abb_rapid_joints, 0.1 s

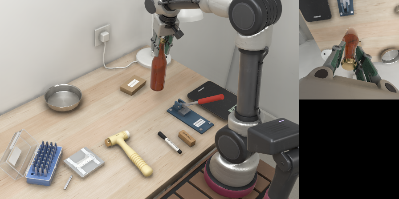R joints 4 4 111 -5 54 21, 730 -202 255, 19 -8 -98, 39 92 0, 32. Camera -124 851 1086, 50 -60 -63, -72 -69 8
MoveAbsJ [4.3,3.7,110.7,-4.9,54.4,21.3], vmax, fine, tool0;
g_MoveTo 31.8;

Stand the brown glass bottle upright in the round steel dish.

MoveAbsJ [2.3,4.9,109.2,-5.0,54.9,22.4], vmax, fine, tool0;
g_MoveTo 0.3;
